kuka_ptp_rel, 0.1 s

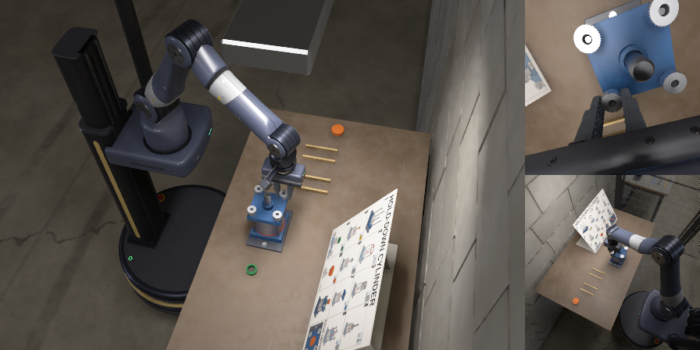R joints 23 39 77 0 65 -111, 516 -191 144, -1 0 -100, -100 3 1, 25. Torso joints 532. Base. Camera 755 -1036 1345, -21 58 -78, 96 27 -5

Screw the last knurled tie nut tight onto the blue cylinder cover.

PTP_REL {A1 -0.08, A2 -0.24, A3 0.41, A4 -0.18, A5 -0.63, A6 11.70}
GRIP(9.6)
